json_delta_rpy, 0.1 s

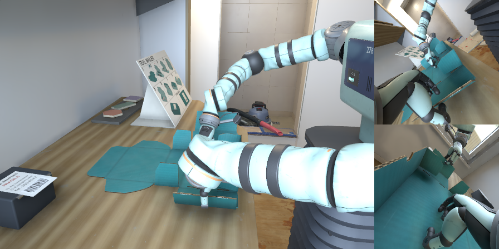R 479 -9 0, 0 1 -100, 37 93 1, 25, tips 14 13 90, 13 65 91, 5 36 62. L 471 224 46, 3 -19 -98, -18 97 -19, 15, tips 13 -12 91, 16 -44 92, 5 -36 62. Base. Camera 446 764 416, 11 -93 -35, -99 -12 0

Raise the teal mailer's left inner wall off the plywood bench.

{"right": {"grip": 0.41, "index": {"index_x": -0.3, "index_y": 1.0, "index_z": 0.0}}, "left": {"position": {"x": -0.3, "y": -1.8, "z": 5.4}, "rotation": {"roll": 0.9, "pitch": -0.2, "yaw": -0.2}, "grip": 0.00, "thumb": {"thumb_x": 1.0, "thumb_y": -6.7, "thumb_z": -2.1}, "index": {"index_x": 0.9, "index_y": 4.9, "index_z": -4.5}, "middle": {"middle_x": 0.0, "middle_y": 0.0, "middle_z": -1.0}}}
